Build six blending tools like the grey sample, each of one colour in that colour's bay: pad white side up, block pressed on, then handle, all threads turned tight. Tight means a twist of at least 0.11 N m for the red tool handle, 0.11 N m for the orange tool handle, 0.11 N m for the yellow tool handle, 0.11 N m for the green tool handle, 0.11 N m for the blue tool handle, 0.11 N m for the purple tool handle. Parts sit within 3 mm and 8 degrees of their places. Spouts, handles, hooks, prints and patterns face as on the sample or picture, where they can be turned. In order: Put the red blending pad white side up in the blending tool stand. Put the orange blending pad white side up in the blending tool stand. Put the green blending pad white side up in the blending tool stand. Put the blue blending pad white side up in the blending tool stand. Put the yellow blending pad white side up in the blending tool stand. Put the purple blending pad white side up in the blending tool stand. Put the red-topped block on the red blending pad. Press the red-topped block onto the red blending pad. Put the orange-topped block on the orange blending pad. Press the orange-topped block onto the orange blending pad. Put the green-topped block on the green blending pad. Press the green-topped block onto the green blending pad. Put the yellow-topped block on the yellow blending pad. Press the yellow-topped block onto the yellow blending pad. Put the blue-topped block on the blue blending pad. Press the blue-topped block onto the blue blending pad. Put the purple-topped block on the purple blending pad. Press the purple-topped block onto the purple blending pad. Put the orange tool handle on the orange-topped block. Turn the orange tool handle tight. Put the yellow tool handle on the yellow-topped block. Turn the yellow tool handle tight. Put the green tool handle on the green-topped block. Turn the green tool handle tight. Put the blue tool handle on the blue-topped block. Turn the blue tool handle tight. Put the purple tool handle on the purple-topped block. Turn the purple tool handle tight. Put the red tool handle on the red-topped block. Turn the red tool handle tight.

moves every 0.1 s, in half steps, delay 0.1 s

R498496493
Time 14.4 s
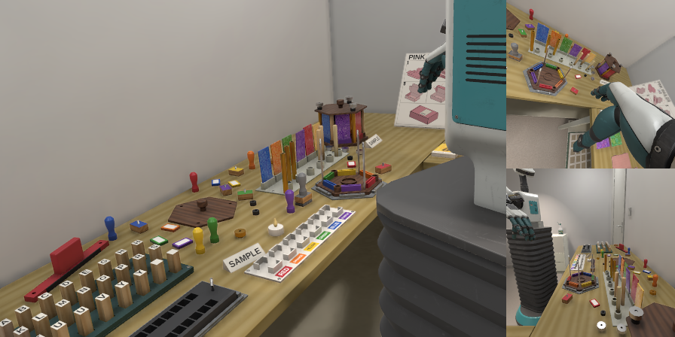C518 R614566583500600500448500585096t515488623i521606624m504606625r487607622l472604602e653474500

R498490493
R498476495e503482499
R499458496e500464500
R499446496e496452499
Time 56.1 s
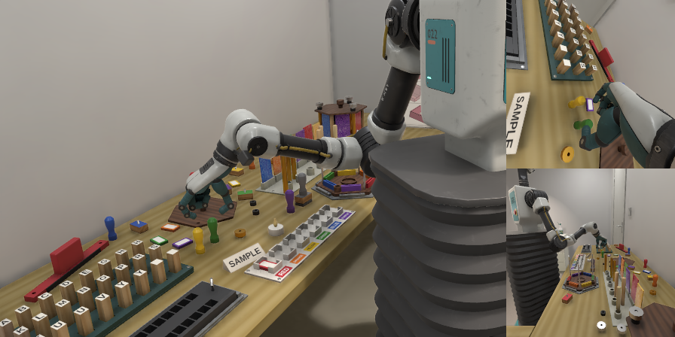C518 R457614530499599510401500490033t516513610i516580610m506543574r491540566l479539559e558587537

R423502579491558501500
R422504581493558502500
R426510578492556504500
R430522571494552504500
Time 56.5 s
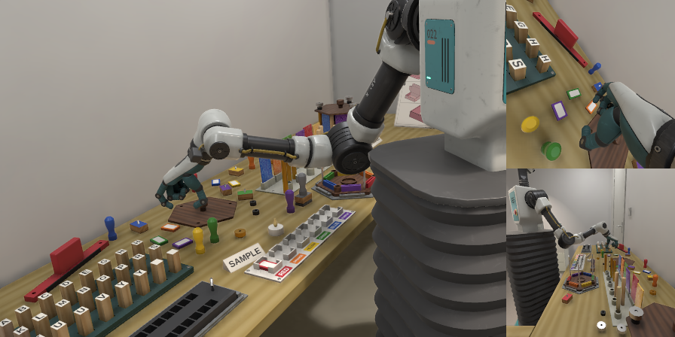C518 R441615547502600503405501531033t516513610i516580610m506543574r491540566l479539559e542583535

R440536561494546504500
R464544536497528503500
R488542510
R503528497502502501500
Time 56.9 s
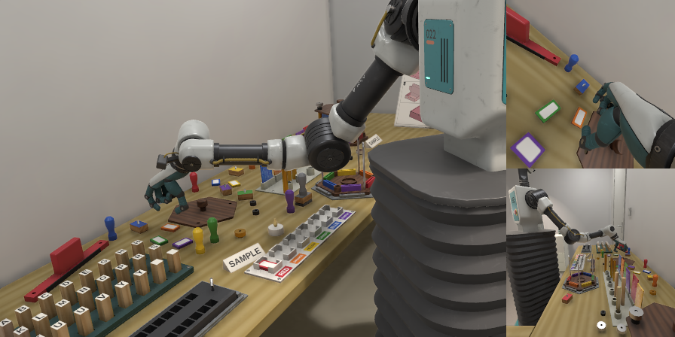C518 R432623556500600499414501551033t516513610i516580610m506543574r491540566l479539559e533579531

R506512496
R503502497
hold
hold
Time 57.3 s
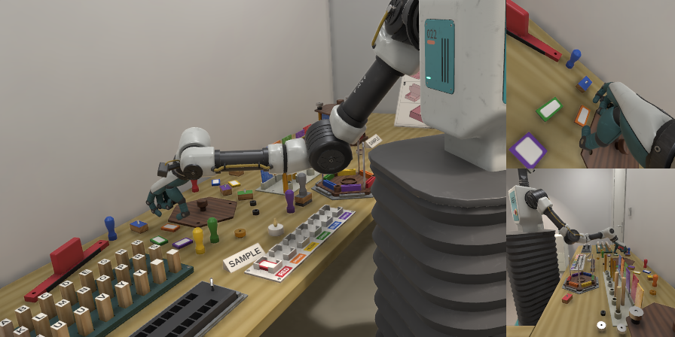C518 R432626556500600500414500552033t516513610i516580610m506543574r491540566l479539559e533580529

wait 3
R504494499
hold
R504494499
hold
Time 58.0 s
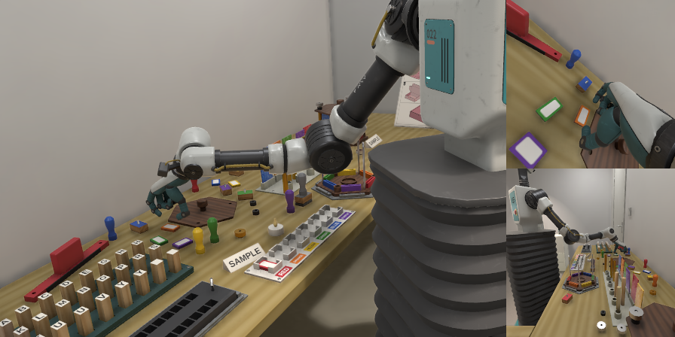C518 R433626556500600500414500551033t516513610i516580610m506543574r491540566l479539559e534580530

hold
hold
R503508499
R503520499
R503526499
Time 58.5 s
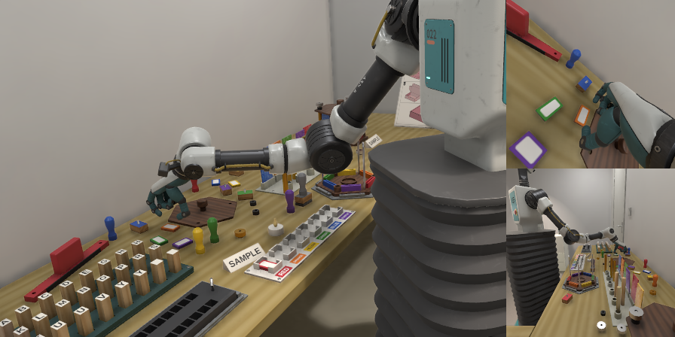C518 R433627556500600500414500551033t516513610i516580610m506543574r491540566l479539559e534580529

R501524498
R501522498
R503518499
R503508499
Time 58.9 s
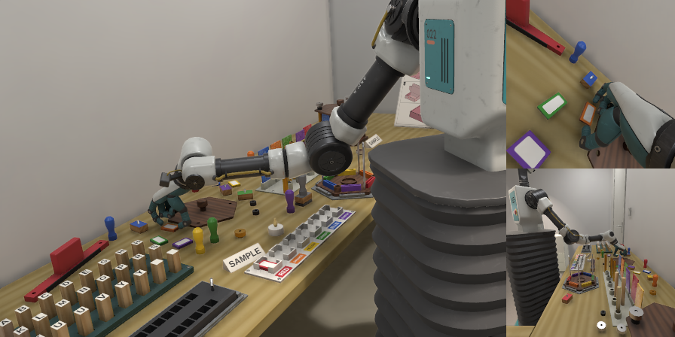C518 R433633556500600500414500551033t516513610i516580610m506543574r491540566l479539559e533581528

hold
hold
R503504499t501505497i501495497
R503506499
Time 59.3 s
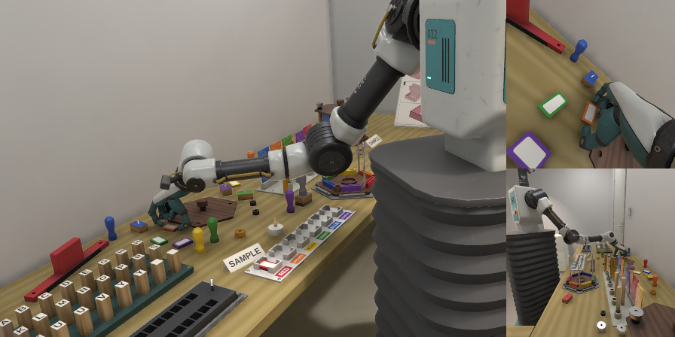C518 R433633556500600500414500551031t516514609i516579609m506543574r491540566l479539559e533581528

hold
Rt500506499i500495500
hold
Rt500500501i500500501
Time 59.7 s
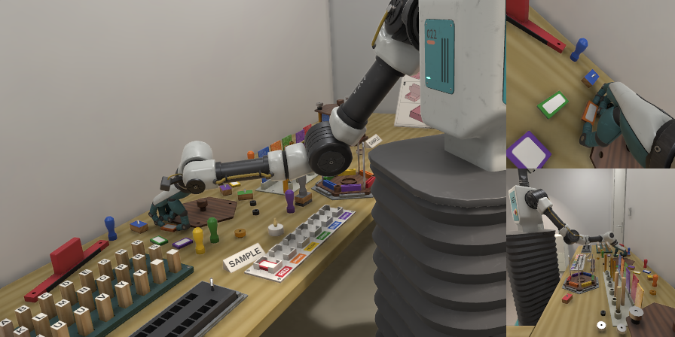C518 R432634556500600500414500551024t516520606i516574607m506543574r491540566l479539559e533581527

Rt500501500i500498500m500500498r499501499l500500499
Ri500498499m500500497r500500497l500500497
Rt500503499i500497499m500500497
Rm500500497r500500497
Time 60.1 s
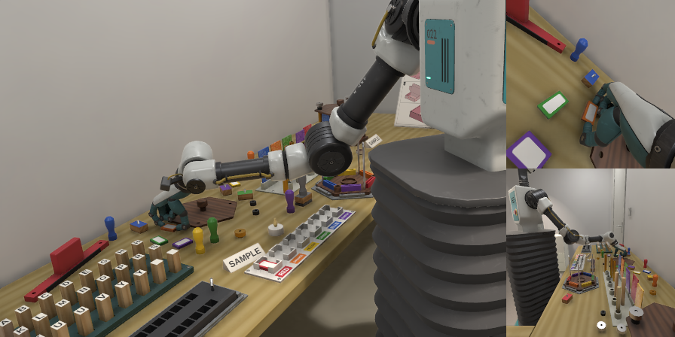C518 R433634556500600500414500551024t516520606i516574607m506543572r490540563l479539557e533581527

Rm500500497r500500497l500500498
Rm500500497l500501498
Rt501502500m500500497r500501498l500501498
R503494499
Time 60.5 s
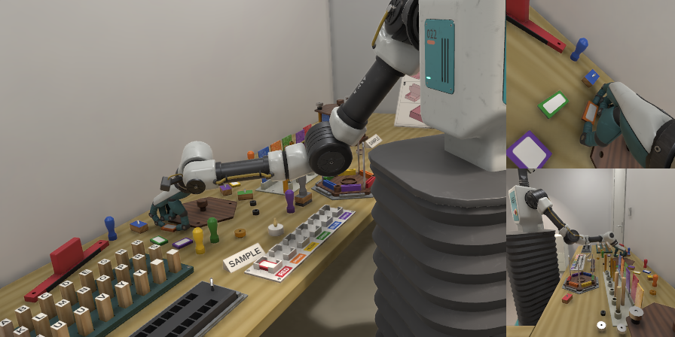C518 R433634556500600500414500551023t516520606i517574607m506544568r490540560l479540555e533581527

R504476499500498500500
R509452503502496501500
R523428519502486501500t500503499i500497500m500501499r499501499l500500499
R539418529500474500500
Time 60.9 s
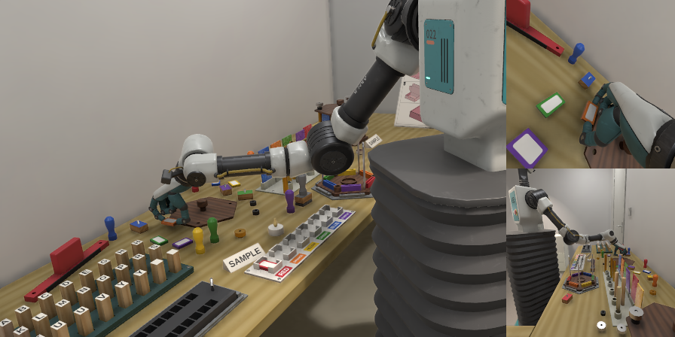C518 R434628557500600501413500549023t517520606i517573607m506544567r490541560l479540554e534581529

R542422532500470500500
R537436526500474500500
R521464512498486499500
R508484501
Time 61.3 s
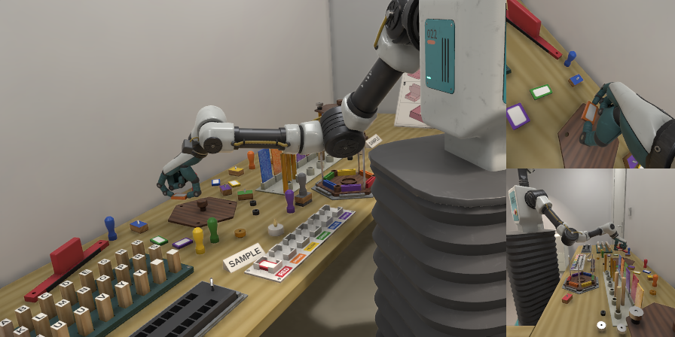C518 R442614563500600501405500532023t517521606i516573607m506544566r490542559l478540553e545576548

hold
hold
hold
R502496501
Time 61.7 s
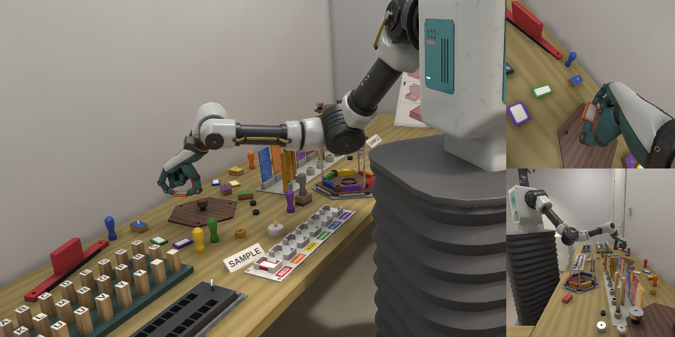C518 R442614562500600500405500532023t517521606i516573607m506544566r490542559l478540553e545576548

R501496503
hold
hold
Rt500503500i501496499
hold
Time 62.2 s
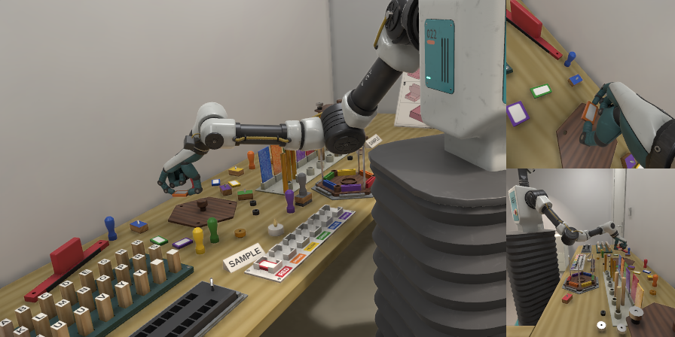C518 R442614563500600500405500532023t517521606i517573607m506544566r490542559l478540553e545576548

hold
B502500505
B508500518
B516501536
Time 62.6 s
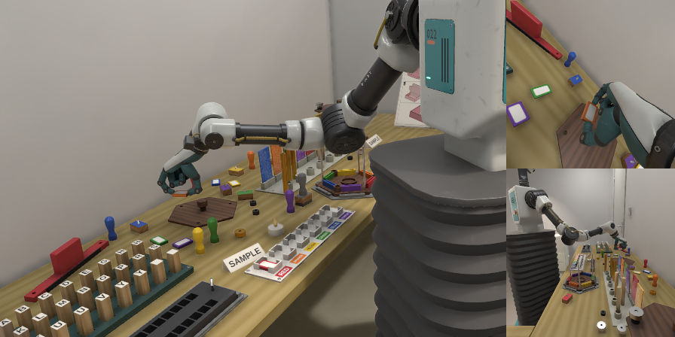C518 R440614562500600500405500531023t516521607i517572607m506544566r490542559l478540553e542576547

B523502552
B526502560
B527502561
B524502555
